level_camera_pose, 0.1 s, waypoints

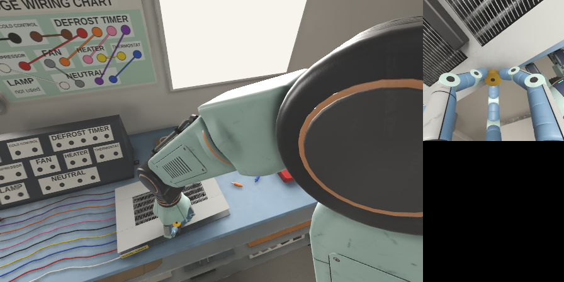R -103 560 236, -1 100 0, 72 0 -69, 20, tips 0 -19 147, 15 9 146, -15 9 146. Base. Camera 633, 0 69 72, 100 0 0
R474640309499600500572500431020t500500500i500500500m500500500 B500500500

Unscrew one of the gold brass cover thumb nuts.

R474640309499600500560500420022t500498500i502501500m498501500 B500501500
